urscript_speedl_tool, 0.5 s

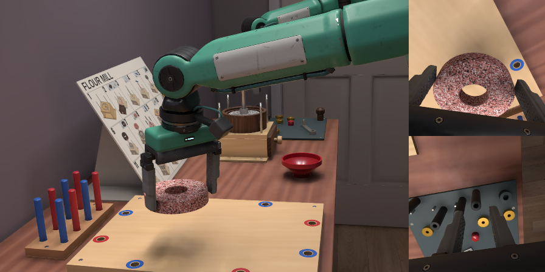R 161 327 1766, 0 100 0, 25 0 97, 34. L -55 321 821, -6 99 10, -85 0 -53, 106. Base. Camera 1253, -1 26 96, 100 6 0

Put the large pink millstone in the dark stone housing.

speedl(in_tool([0.000, 0.001, 0.000, 0.00, 0.00, 0.00]), a=5) # right
rq_move(177) # right
speedl(in_tool([-0.166, -0.157, -0.041, 0.04, 0.00, 0.23]), a=5) # left
rq_move(33) # left
set_base([0.000, 0.000, 0.000])
